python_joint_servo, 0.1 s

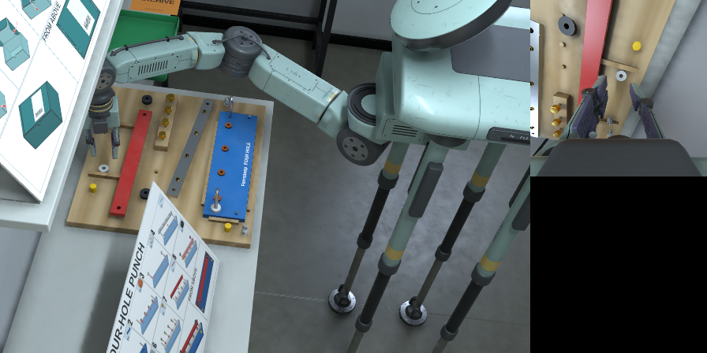R joints 29 102 -83 68 99 -101 -64, 837 67 922, -1 1 -100, 96 26 -1, 37. Torso joints 598. Base. Camera 483 1234 2311, -2 -64 -77, -99 -9 10
arm.servo_j([0.504, 1.777, -1.445, 1.191, 1.731, -1.768, -1.120])
arm.gripper.move(0.037)
torso.move(0.598)
base.move(0.000, 0.000, 0.000)

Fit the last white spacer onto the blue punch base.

arm.servo_j([0.512, 1.740, -1.458, 1.214, 1.692, -1.730, -1.122])
